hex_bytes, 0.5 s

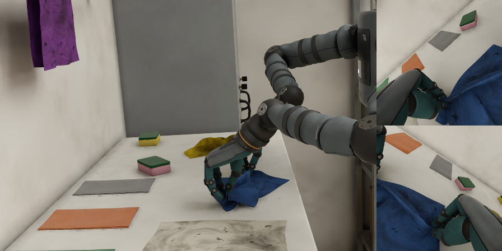R 118 377 1253, -12 99 -8, -97 -10 23, 0, tips 15 37 125, 22 49 125, 4 49 125, -13 47 122, -27 49 109. L 50 368 1077, -7 99 11, 93 11 -35, 0, tips 16 -41 124, 22 -54 127, 4 -51 125, -13 -47 121, -28 -49 109. Camera 401, -2 19 98, 100 8 0

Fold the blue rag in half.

7F683080684D81C691FFF80080080080080080080080080080080080080080080080B9077EE8227E6670FEC800800800800800800800800800800800800800800800
